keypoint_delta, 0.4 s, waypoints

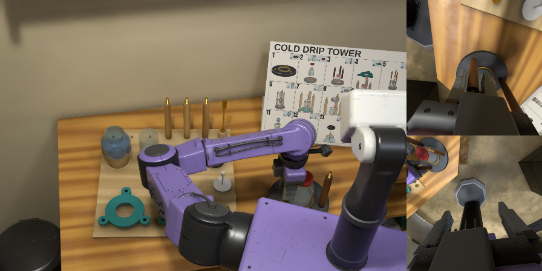R 444 969 778, 0 100 0, 96 0 -28, 94. L 246 1260 956, 0 100 1, -11 -1 99, 32. Base. Camera 1377, 2 74 67, 100 -2 0

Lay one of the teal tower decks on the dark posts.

R500500500 L493427500497500499504500500 B500500500
